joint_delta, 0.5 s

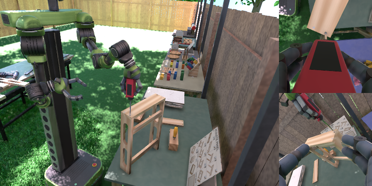R joints 41 -5 137 105 -86 80, 477 -260 1397, 89 41 -20, 22 -77 -60, 54, tips 0 -36 145, 12 35 146, -12 35 146. L joints -33 69 54 -23 -90 -149, 714 -138 1406, 0 -1 -100, 100 9 -1, 35, tips 0 25 143, 12 -27 146, -12 -26 146. Torso joints 832. Base. Camera 1154 -918 1867, -40 79 -46, 88 47 6

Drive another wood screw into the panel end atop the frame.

R498503498498502502501t500500500i500500500m500500500 L501490489502514502485t500460478i500535486m500534486 T499 B500500500
